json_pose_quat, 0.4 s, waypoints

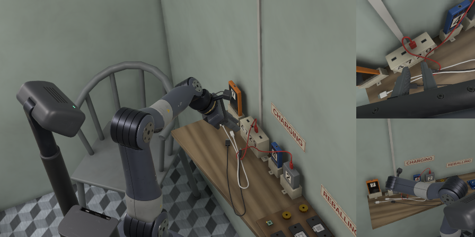R 485 -112 120, 34 -51 -79, -84 -55 0, 23. Base. Camera -796 -705 1475, 62 39 -68, 44 -89 -11
{"arm": {"position": [0.485, -0.112, 0.120], "rotation": [0.153, 0.831, -0.450, 0.288], "gripper": 0.023}, "base": [0.000, 0.000, 0.000]}

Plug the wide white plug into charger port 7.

{"arm": {"position": [0.494, -0.080, 0.120], "rotation": [0.114, 0.756, -0.631, 0.135], "gripper": 0.034}}
